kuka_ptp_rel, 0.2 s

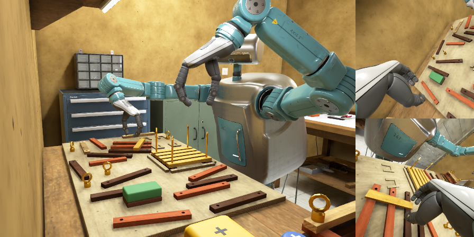R joints 109 14 -79 50 122 -100 -89, 588 -78 90, 1 1 -100, -66 75 0, 33, tips 15 23 124, 21 71 125, 4 71 125. L joints 145 73 -88 91 98 -90 7, 532 425 277, 0 0 -100, -97 24 0, 36, tips 15 -21 124, 21 -72 125, 4 -72 125. Torso joints 135. Base. Camera 788 960 338, -35 -92 -18, -93 36 1

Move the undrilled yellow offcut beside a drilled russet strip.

R: PTP_REL {A1 -0.83, A2 1.00, A3 0.47, A4 4.32, A5 -0.76, A6 -5.57, A7 -7.21}
R: GRIP(33.7)
L: GRIP(35.7)
